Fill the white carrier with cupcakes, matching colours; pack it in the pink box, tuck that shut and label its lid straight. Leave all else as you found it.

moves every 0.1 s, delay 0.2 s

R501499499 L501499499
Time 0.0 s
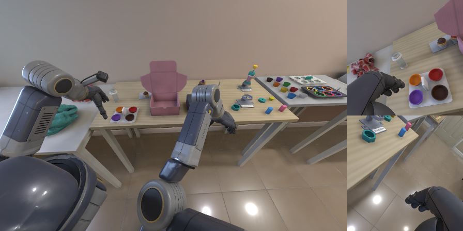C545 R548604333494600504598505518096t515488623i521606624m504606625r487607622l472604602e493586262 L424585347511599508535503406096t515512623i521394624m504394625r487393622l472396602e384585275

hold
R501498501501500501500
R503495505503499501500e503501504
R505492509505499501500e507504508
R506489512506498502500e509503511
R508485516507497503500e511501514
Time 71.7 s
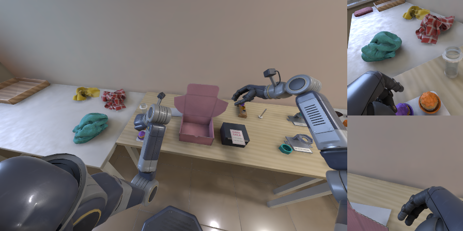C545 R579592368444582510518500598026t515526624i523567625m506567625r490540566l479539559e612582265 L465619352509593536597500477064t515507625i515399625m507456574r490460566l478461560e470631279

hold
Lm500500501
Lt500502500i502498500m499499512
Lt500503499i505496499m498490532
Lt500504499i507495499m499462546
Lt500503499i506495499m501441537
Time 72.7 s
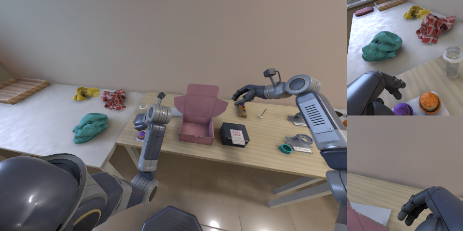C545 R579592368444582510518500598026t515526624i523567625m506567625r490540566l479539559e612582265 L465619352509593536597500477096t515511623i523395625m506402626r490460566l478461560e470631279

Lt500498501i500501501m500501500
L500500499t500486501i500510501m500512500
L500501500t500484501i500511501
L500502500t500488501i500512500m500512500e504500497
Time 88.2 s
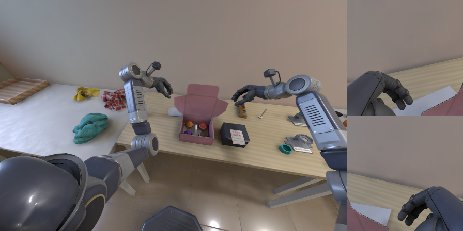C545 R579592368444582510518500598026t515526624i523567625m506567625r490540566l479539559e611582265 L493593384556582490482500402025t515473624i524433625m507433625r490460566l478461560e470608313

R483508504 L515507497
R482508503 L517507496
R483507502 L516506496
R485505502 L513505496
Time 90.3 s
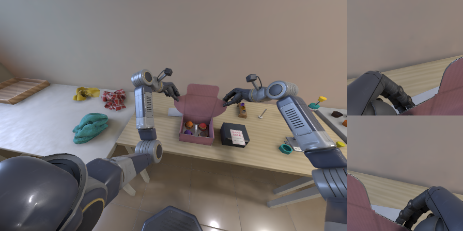C545 R568598371444582510518500598004t516536624i523554626m506555625r490540566l479539559e608585268 L504598382556582490482500402000t515462625i524447626m507447626r490460566l478461560e474612308

Rt500502499i500498499m500500499 Lt502483492i497508496m499507495r500500497
Rt500508497i499495498m500498498r500501498l500500499 Lt502483493r500500497l501499497
Rt501514495i498493497m500495497r500500497l501500497 Lr500500497
Rt501516494i498492496m500493496r500500497 Lr500500497l500500498
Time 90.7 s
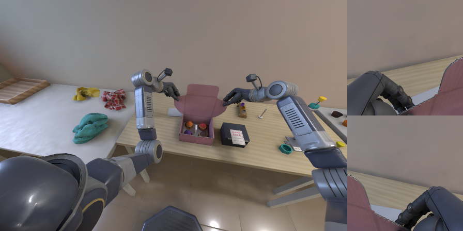C545 R568598371444582510518500598000t515537624i524552626m506553625r490540566l479539559e608585268 L504598382556582490482500402000t515460624i523448625m506448625r490460564l479460558e474612308

R499499497500503500500i498491497m499493497r500500497l501501497 L498498499500497500500r500500497l500500498
R499499496501508500500r500500497 L498498497500492500500r500500497l500500498
R499499494500512500500i497491496r500500497l500500498e506500492 L498499494500487500500
R499499492500515500500r500500497l500500498e507498492 L499498493500484500500r500499497l500499498
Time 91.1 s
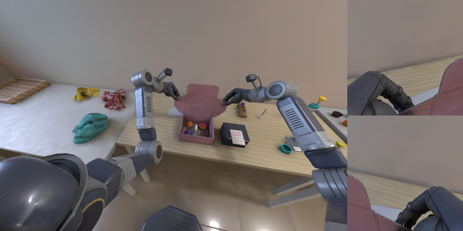C545 R567598371444582512521500598000t516539624i524551626m506552624r490540562l479540556e609586267 L504598382557582491486500401000t515460624i523448625m506447625r490460560l479460555e474613306

R498499492500517499500 L499498493500483500500
R497500492500517500500t502515495i498492497r500501497l500501498 L499499492500483500500
R496500492500517500500 L500500491500483500500r500499499l500499498
R495499492500517500500 L501500491500483500500
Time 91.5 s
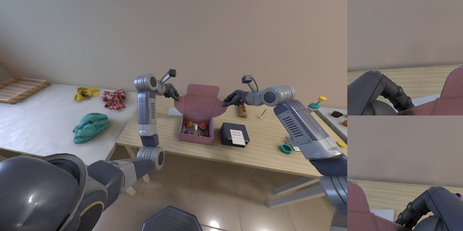C545 R567598369449582525543500590000t515539624i523550625m505552625r490540559l479540553e611586264 L504598380557582505510500400000t515460624i523449625m507446625r490459557l478459553e476617301

R494499492500518500500m500492496r500501498l500501499 L502499491500483500500
R493499492500518500500 L503499490500483500500m499510495r499499499
R492500492500517501500e494496510 L504499490500483500500
R490500492499517501500t503515494r499502499 L506500490499483500500
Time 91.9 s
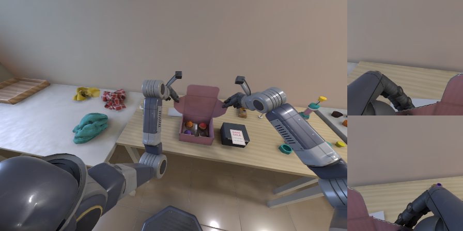C545 R566598366458582538566499575000t515539624i524550625m506553625r490541557l478541552e610587265 L504598377554582521536500407000t514460624i523449625m507446625r490458557l478458551e479620296

R490499493500516500500 L506500490500484500500
R490499495500513500500 L506499491500486500500
R492499496500509500500 L505499494500491500500
hold
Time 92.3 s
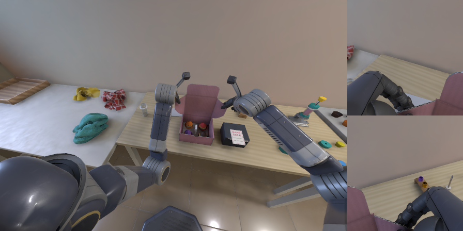C545 R564598363468582548583499556000t515540624i524551625m506553625r490543556l478542551e606585270 L505598374547582534559500419000t514459624i523448625m507446625r489458556l478458551e482621292

R497500499
hold
hold
R492500497t501507498i498495498m500496498 L506500494499500500500t501492497i499504498m499504498
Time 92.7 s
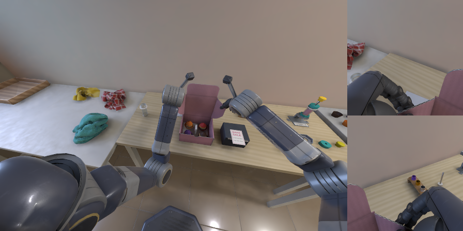C545 R563598363471582550586499551000t515540624i524551626m506552625r490543556l478542551e605585271 L506598373545582537563501422000t515460624i523448625m506447625r489458556l478458551e483621292

R485500495t499500500i500499500m500499500 L511500490t499500500i500501500m500501500
R479501493500499500500t500498500i500501500m500502500 L516500487501501500500t500502500i500499500m500498500
R477503491502499500500t500498500i500503500m500504501e494502505 L517502485503502500500t500503500i500499499m501496500
R482508486505499499500t499498499i499501499m500505500e499508497 L512507481505502499500t500502499i499499499m500495500
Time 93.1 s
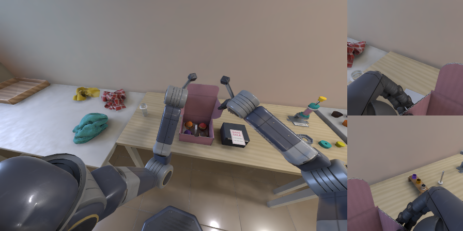C545 R558598361471581550586499551001t516537624i525555627m506552625r490543556l478542551e604586273 L510598370544581538564501423001t515462624i524444626m506447625r489458556l478458551e484621290

R487512481507499498500e504515489 L505512478507501499500i499501499
R491516479508499499500i499497498e505519484 L502515477508501499500t498499499i499504499
R493517480509499499500i499496498e505520482 L500517479509501498500t498498499i500505498
R493519481508499498500t498502499i499495498e504520481 L499519481509502498500t498497499i500506498
